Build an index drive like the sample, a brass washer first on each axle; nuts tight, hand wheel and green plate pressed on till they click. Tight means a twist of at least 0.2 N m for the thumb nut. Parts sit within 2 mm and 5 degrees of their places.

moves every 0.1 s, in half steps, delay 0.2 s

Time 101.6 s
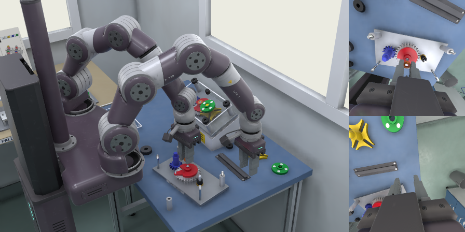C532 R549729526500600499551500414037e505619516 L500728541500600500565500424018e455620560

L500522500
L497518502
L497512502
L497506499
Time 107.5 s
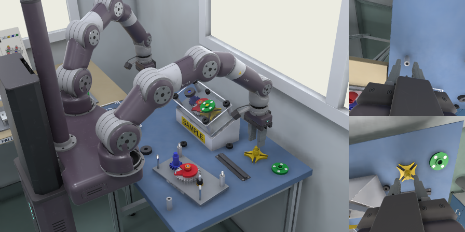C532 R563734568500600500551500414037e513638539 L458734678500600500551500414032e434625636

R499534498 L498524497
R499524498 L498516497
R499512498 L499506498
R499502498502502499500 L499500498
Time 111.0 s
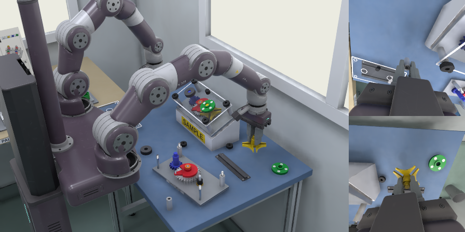C532 R558730565499600500569500427021e508635535 L469723638500600500564500423016e435611609

B443499500
B445500500
B452500500
B463499500
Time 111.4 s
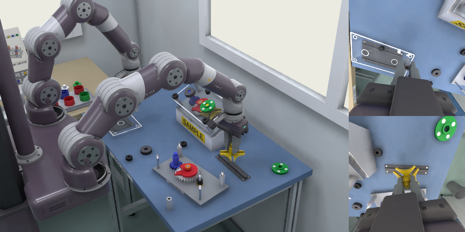C532 R537729552500600500569500427021e489635523 L448722625500600500564500423016e416611598

B477500500
B491500500
hold
hold
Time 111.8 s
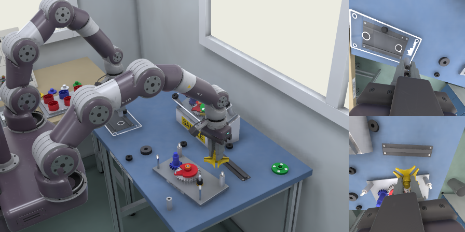C532 R524729544501600500569500427021e475635515 L435722617501600500564500423016e402611589

hold
hold
hold
hold
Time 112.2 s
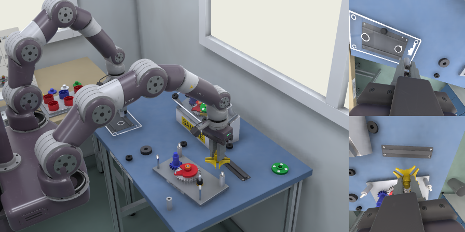C532 R525729545500600500569500427021e474635515 L436722618500600500564500423016e402611589

hold
R492496491
R479490478
R463484462
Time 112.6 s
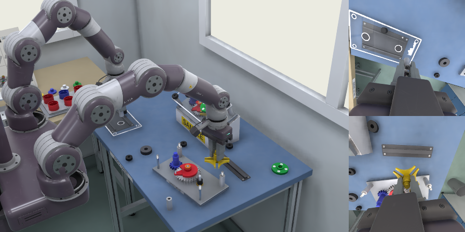C532 R525729545500600500569500427021e474635515 L436722618500600500564500423016e401611589

R452480448
R447482441
R450488446
R463500462
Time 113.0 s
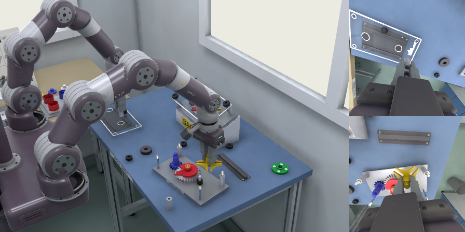C532 R517726536501600501569500427021e470626510 L436722618500600500564500423016e401611589

R479506478
R492504491
R498500497
hold
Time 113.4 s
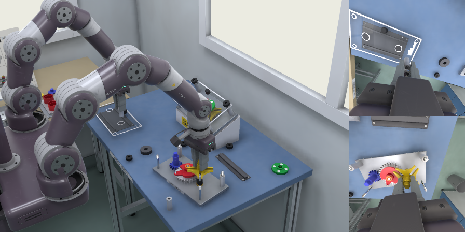C532 R510726529500600500569500427021e465621506 L436722618500600500564500423016e402611589

hold
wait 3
R495508496
R494518494501502502500
R497520495
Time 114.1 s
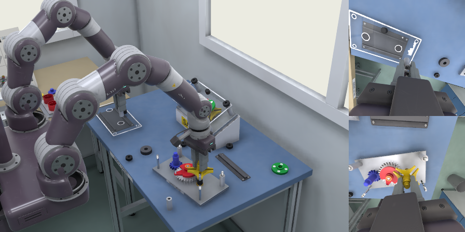C532 R510726529500600500569500427021e465621506 L436722618500600500564500423016e402611589

R499516498
R499516498
R499516498
R499516498
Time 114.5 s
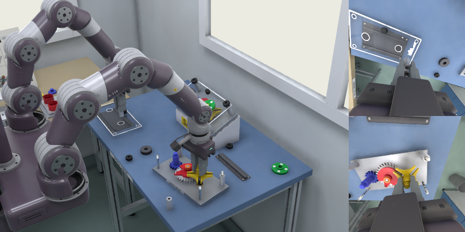C532 R510731528499600500568501427021e467623506 L436722618500600500564500423016e402611589

R497516499
hold
R499502498
hold
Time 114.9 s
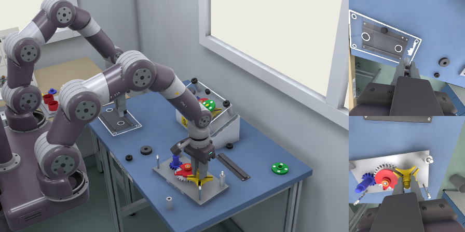C532 R510735528499600500568501427021e469625507 L436722618500600500564500423016e402611589

hold
R499500498500500500511
hold
hold
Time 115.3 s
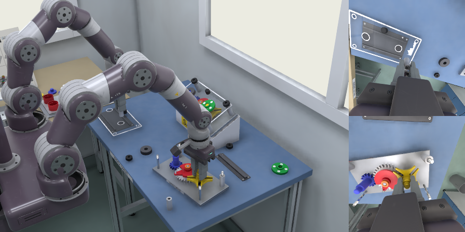C532 R510735528499600501568501427021e469626507 L436722618500600500564500423016e402611589

hold
R497490499 L502496492
R497478499 L508496480
R494464494 L522494457
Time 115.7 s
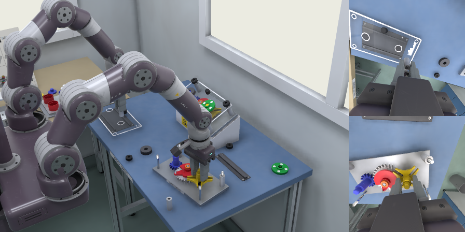C532 R510735528499600501568501427032e469626507 L436722618500600500564500423016e402611589

R487454487500502500500 L537492433
R471460471500508500500 L545490415
R448478450500514500500 L548488406
R434494436500516500503 L552488404
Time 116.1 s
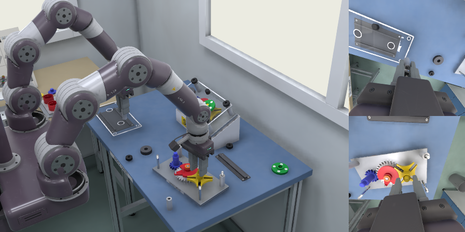C532 R508728527500600501568501426032e465621505 L441721609500600501564501423016e404610584

R427506433498516501500 L552488404
R429518436498516501500 L552490404
R437524441497516499500 L553492403
R453524454498512501500 L553492403
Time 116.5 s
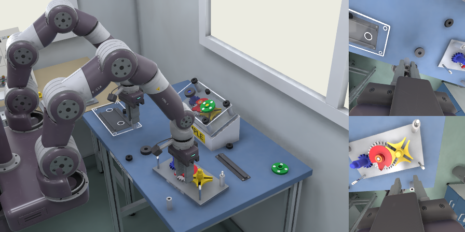C532 R495726514500600501559501419035e457613498 L453719589500600501564501423016e408610574

R472520475500506500500 L552492404497500499500
R485514488 L551494409
L548498416
L537502433
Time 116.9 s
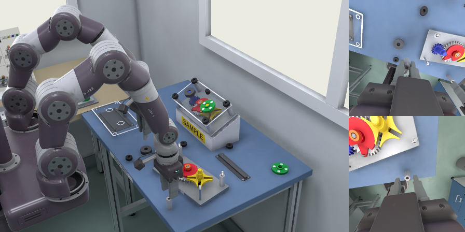C532 R485732505501600501552500414035e455612494 L465717568500600501564501423016e415612564

L521506455
L511504476
hold
hold
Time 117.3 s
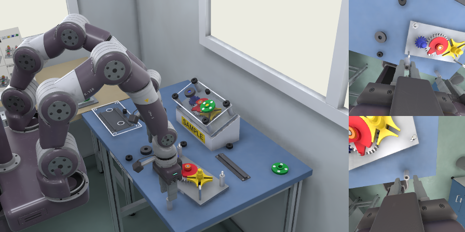C532 R485733504500600500552500414035e455613494 L474718553500600501564501423016e420616556

hold
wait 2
R497500502 L497500502
hold
hold
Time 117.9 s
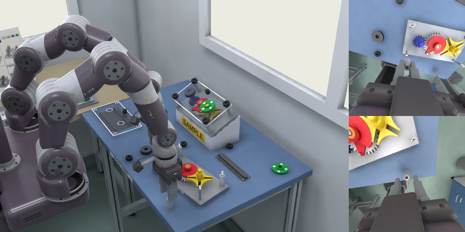C532 R485733504500600500552500414035e455613494 L474718552500600500564500423016e420617556

hold
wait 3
R498506501 L498508501
R496514501 L499518503
R496522501500502500500 L499520503
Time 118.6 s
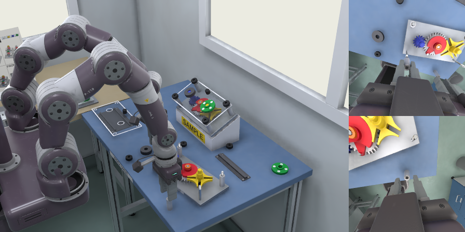C532 R485733504500600500552500414035e455613494 L474719552500600500564500423016e420617556

R498528501 L498516501
R498524501500500500500 L498518501
R497516499 L497524499
L496530501
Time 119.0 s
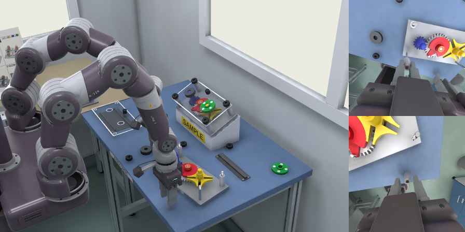C532 R484739505500600500551500414035e459616495 L475723553500600500564500423016e422619556

R498500501 L498534501
L498536501
L498534501
L496530501
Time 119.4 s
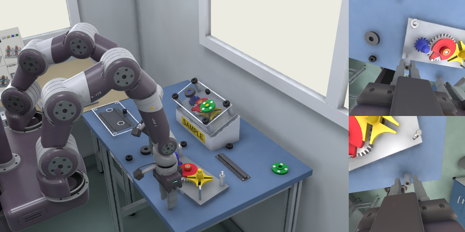C532 R484740504500600500551500414035e460618496 L475731553500600500564500423016e425623556

L496524501
L497512502
L498502501
hold
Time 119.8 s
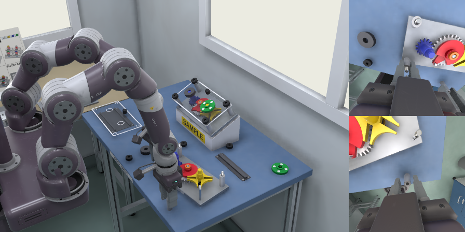C532 R484740504500600500551500414035e460618496 L474737553500600500564500423016e428627556

R498498501500500500465
hold
hold
hold
